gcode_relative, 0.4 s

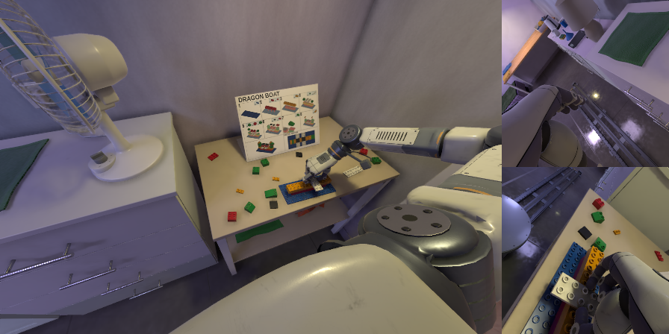R 355 -464 46, 0 0 -100, 24 97 0, 16, tips 17 25 107, 17 67 108, 6 45 63, -10 42 56, -22 42 51. L 322 242 522, -5 4 -100, -45 -89 -2, 96, tips 15 12 123, 21 -106 124, 4 -106 125, -13 -107 122, -28 -104 102. Base. Head -29 48. Camera 118 -38 601, 58 -33 -74, -49 -87 0

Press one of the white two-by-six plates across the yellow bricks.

T1 G91 G1 X-3.2 Y0.5 Z-0.6 A0.0 B0.0 C0.0 S0.7
